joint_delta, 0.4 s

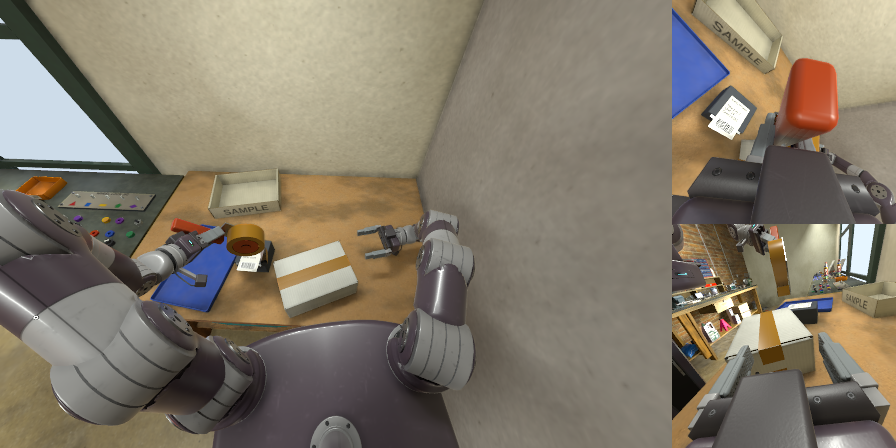R joints 27 84 18 50 -120 -102 23, 455 -174 139, -8 100 -4, 100 8 0, 94. L joints 44 9 32 121 -82 -56 71, 432 290 320, 77 -39 -50, 6 -74 67, 26. Torso joints 793. Base. Camera 19 -8 870, 59 -8 -80, -13 -99 0

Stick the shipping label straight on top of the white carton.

R501502499498500499501500 L475492510487507512430474
